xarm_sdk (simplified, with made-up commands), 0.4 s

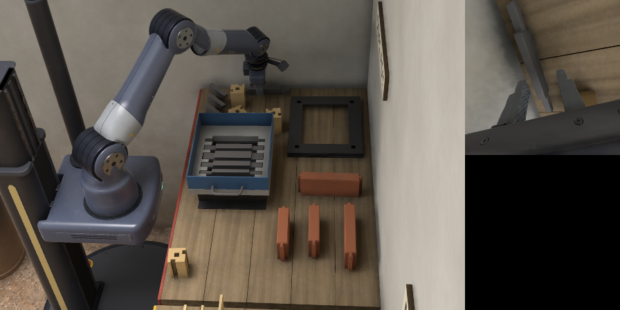R 428 497 49, 0 28 -96, 3 -96 -28, 39. Base. Camera 642 -1259 1465, -13 71 -69, 99 11 -8
arm.set_servo_cartesian([427.8, 497.5, 49.2, -164.0, -0.2, 1.7])
arm.set_gripper_position(299)
base.move(0.0, 0.0, 0.0)

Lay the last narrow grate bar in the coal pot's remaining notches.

arm.set_servo_cartesian([439.0, 508.4, 23.7, -161.1, -0.3, 1.7])
base.move(0.0, 0.1, 0.0)
